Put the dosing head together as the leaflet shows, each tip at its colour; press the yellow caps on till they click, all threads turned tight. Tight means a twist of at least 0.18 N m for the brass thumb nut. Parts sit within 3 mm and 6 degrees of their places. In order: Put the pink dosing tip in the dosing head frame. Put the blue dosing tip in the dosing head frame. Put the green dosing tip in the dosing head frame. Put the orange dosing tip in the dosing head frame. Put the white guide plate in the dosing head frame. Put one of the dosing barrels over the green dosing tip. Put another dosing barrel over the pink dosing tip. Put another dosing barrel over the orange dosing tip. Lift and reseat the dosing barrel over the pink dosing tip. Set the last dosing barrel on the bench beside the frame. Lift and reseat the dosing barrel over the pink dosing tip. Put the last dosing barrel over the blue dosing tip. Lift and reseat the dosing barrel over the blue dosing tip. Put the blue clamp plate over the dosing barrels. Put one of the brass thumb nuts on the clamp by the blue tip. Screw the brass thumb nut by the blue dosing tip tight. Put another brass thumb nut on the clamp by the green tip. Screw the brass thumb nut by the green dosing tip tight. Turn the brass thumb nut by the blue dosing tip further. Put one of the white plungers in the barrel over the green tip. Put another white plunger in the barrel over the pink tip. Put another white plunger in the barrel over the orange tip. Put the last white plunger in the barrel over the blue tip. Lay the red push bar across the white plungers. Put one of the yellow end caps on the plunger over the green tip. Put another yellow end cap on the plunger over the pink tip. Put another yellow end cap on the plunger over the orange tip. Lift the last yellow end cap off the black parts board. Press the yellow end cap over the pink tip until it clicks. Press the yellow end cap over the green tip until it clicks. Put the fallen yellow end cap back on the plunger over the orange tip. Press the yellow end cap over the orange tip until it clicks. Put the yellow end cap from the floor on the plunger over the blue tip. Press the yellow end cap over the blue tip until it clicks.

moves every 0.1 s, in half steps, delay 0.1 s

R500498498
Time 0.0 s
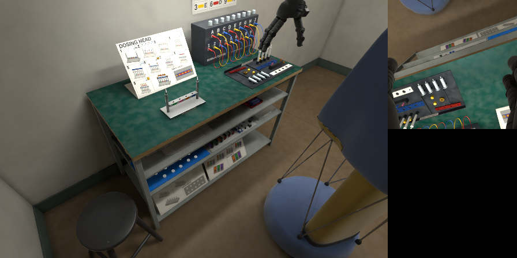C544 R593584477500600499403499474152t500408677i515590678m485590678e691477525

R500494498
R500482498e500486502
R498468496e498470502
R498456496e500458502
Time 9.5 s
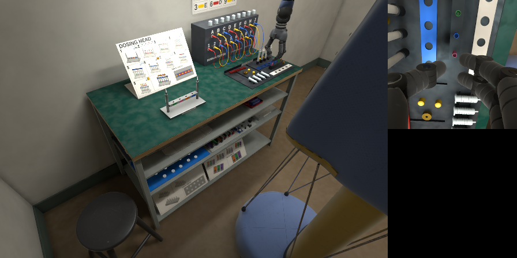C544 R625642577500600500563500423016t500480676i515519678m485519678e722519548

R502542496e500542508
R500532496502502500500e500534506
R500520496
R498510496500500500500
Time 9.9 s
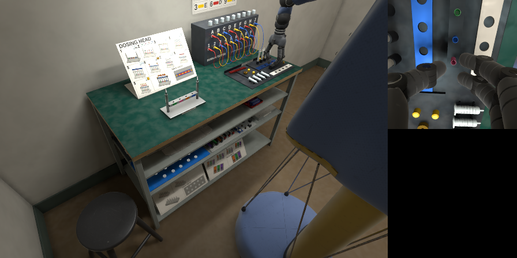C544 R625652576500600500563500422016t500480676i515519678m485519678e722524550

hold
hold
hold
R502496498
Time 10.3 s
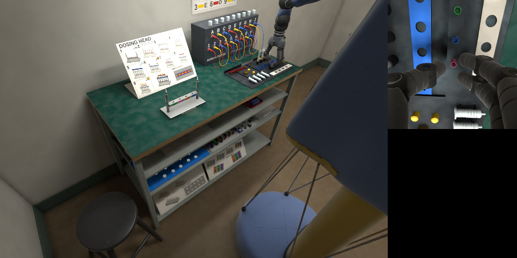C544 R625653576500600500563500422016t500480676i515519678m485519678e721525550

hold
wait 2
Rt500504499i500496499
hold
Ri500496499
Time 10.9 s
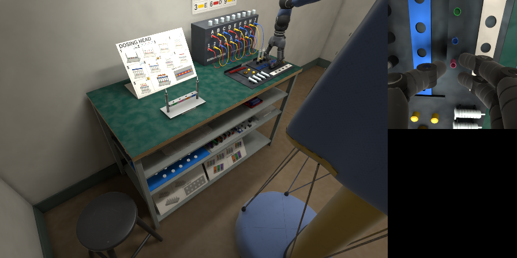C544 R625653576500600500563500422013t500482676i515516678m485519678e721525550

Rt500503500i500496499
Rt500503500i500496499
Rt500503500i500496499
Rt500504499i500496498
R500498498t500504499
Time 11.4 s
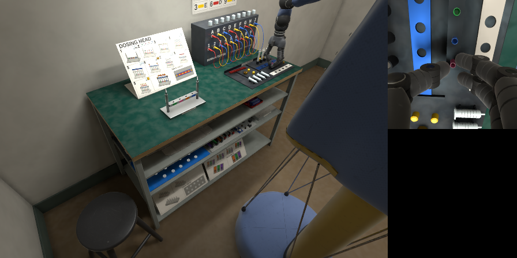C544 R625653576500600500563500422007t500486676i515513677m485519678e721525550

Rt500504499
Rt500504499i500497499
hold
hold
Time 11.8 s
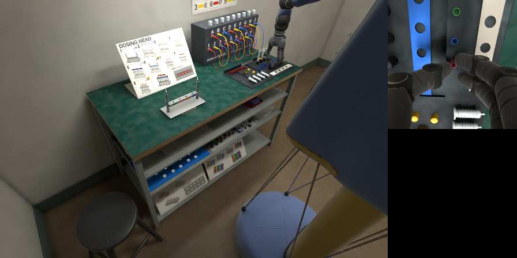C544 R625653576500600500563500422004t500489675i515513676m485519678e721525550

hold
hold
Rt500501500
hold
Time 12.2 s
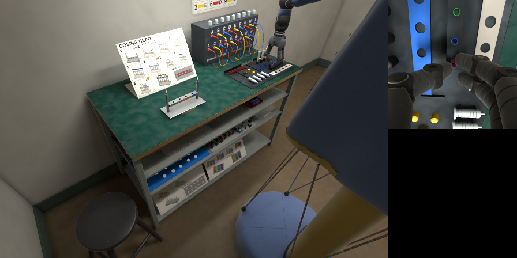C544 R625653576500600500563500422004t500489675i515513676m485519678e721525550

R500496498
R500488498
R498476496
R494458494
R487444487t500502499
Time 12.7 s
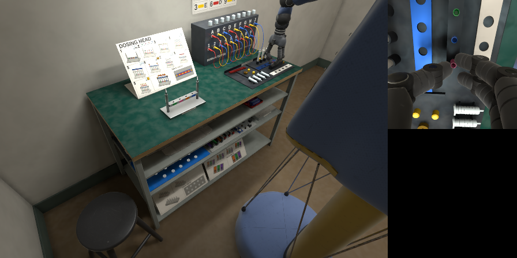C544 R625648576500600500563500422004t500489675i515512676m485519678e722523549

R462444466i499497499
R433450448i499497499e451466513
R421456442i499497499
R419460439
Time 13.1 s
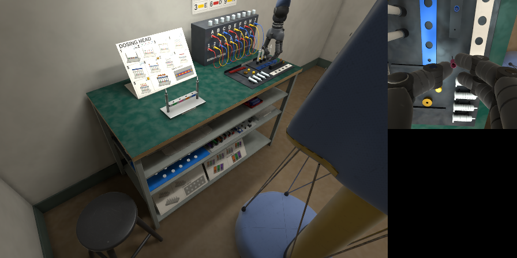C544 R612637567500600500563500422003t500489675i515512676m485519678e713516551

R421464438
R421464438e425474514
R421466438498500498500e419472514
R419466437e417476511
